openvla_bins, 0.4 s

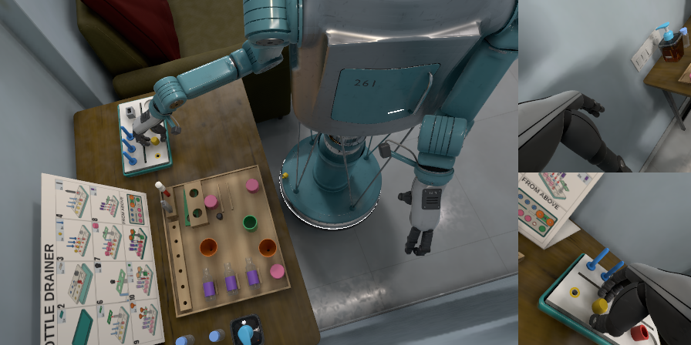R -327 -102 1074, 4 41 91, -99 12 -1, 32, tips 14 23 124, 23 70 125, 5 70 125. L 318 108 737, 7 39 92, -1 -92 39, 96, tips 15 12 123, 21 -106 124, 4 -106 125. Base. Camera 1717, -7 -39 -92

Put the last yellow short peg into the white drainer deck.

128 123 116 128 128 128 87 128 129 128 129 128 128 129 127 128 128 128 128 128 128 128 255 128 128 128 128 128 128 128 128 128 128 128 128
